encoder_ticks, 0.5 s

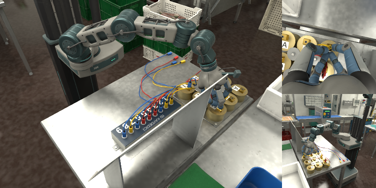R joints 35 -66 58 41 13 55 142, 768 189 82, 42 10 -90, -47 -82 -32, 5, tips 0 -14 155, 22 0 159, 0 10 154, -10 0 154. Torso joints 559. Base. Camera 1009 -427 717, -53 46 -71, 66 75 -1
2443,1301,2711,2515,2196,2677,3658,5,0,-14,155,22,0,159,0,10,154,-10,0,154,559,0,0,2048

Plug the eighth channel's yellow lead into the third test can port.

2437,1311,2712,2512,2194,2685,3659,36,0,-30,159,26,0,157,0,25,157,-28,0,158,559,0,0,2048
